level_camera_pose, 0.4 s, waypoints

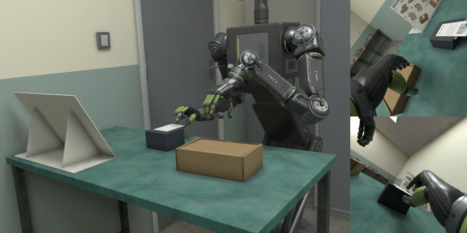R -1 319 1478, -57 47 -68, -32 -88 -34, 10, tips 15 29 125, 15 65 126, 6 43 74, -10 40 66, -21 39 60. L 142 247 1249, -6 100 -5, 95 8 30, 75, tips 15 -2 125, 21 -91 126, 4 -92 125, -12 -92 122, -28 -93 107. Base. Camera 399, -1 19 98, 100 6 0
R500580619443547432468412466010t500500500i500500500m500500500r500500500l500500500 L535562562494600495595508530075t500500500i500500500m500500500r500500500l500500500 B500500500

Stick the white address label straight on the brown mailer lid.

R496580616443547432468412466000t500508500i501489500l500500499 Li500501500
